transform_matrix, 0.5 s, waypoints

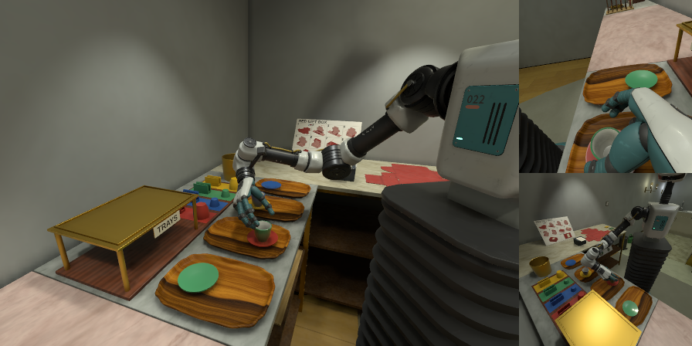R 400 -305 87, -52 52 -68, 70 71 0, 75, tips 15 2 125, 24 92 126, 6 92 125, -10 40 66, -22 39 60. Base. Camera 530 321 445, -17 -93 -32, -98 18 2
matrix: -0.487 0.704 -0.518 0.400 0.477 0.711 0.517 -0.305 0.732 0.005 -0.682 0.087; gripper: 0.075; thumb: 0.015 0.002 0.125; index: 0.024 0.092 0.126; middle: 0.006 0.092 0.125; ring: -0.010 0.040 0.066; little: -0.022 0.039 0.060
base: 0.000 0.000 0.000

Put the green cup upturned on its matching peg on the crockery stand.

matrix: -0.487 0.704 -0.517 0.400 0.478 0.710 0.517 -0.307 0.731 0.004 -0.682 0.042; gripper: 0.076; little: -0.021 0.039 0.060
